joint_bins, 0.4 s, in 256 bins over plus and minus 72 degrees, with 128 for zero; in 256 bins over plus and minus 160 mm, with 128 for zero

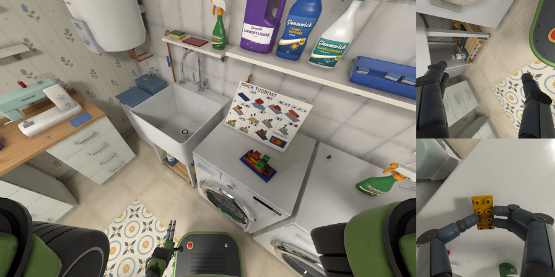R joints 89 50 46 13 -57 160, 111 -945 895, 0 0 -100, -30 95 0, 21, tips 0 -19 129, 12 19 131, -12 19 130. L joints -7 -34 73 -1 -33 8, 202 219 512, 72 0 -69, -69 0 -72, 126, tips 0 75 145, 12 -74 147, -12 -74 147. Torso joints 595. Base. Head 0 52. Camera 106 -3 1595, 62 0 -78, 0 -100 0

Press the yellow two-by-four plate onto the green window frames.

122 109 172 127 103 132 13 128 128 128 128 128 128 128 128 128 128 128 128 128 128 128 255 128 128 128 128 128 128 128 128 128 128 128 128 128 128 128
